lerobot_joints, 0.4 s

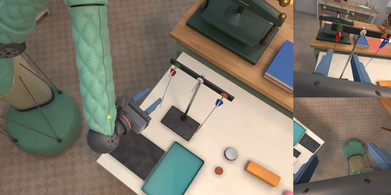R joints 138 8 -109 71 -42 98 -122, 737 120 717, 0 0 -100, 0 -100 0, 110. L joints -10 142 -7 118 86 -109 -40, 515 679 511, -43 84 -33, 89 46 0, 40. Torso joints 673. Camera 786 568 1289, -33 11 -94, 34 94 -1
{"right_j1.pos": 138.2, "right_j2.pos": 8.3, "right_j3.pos": -109.0, "right_j4.pos": 70.8, "right_j5.pos": -42.4, "right_j6.pos": 97.5, "right_j7.pos": -122.5, "right_grip.pos": 100, "left_j1.pos": -9.7, "left_j2.pos": 141.6, "left_j3.pos": -6.7, "left_j4.pos": 117.9, "left_j5.pos": 85.9, "left_j6.pos": -109.1, "left_j7.pos": -39.7, "left_grip.pos": 36, "t1.pos": 673.0}

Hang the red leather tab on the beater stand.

{"right_j1.pos": 138.2, "right_j2.pos": 8.3, "right_j3.pos": -109.0, "right_j4.pos": 70.8, "right_j5.pos": -42.4, "right_j6.pos": 97.5, "right_j7.pos": -122.5, "right_grip.pos": 100, "left_j1.pos": -9.8, "left_j2.pos": 141.5, "left_j3.pos": -6.0, "left_j4.pos": 117.7, "left_j5.pos": 86.7, "left_j6.pos": -109.1, "left_j7.pos": -39.5, "left_grip.pos": 36, "t1.pos": 673.0}
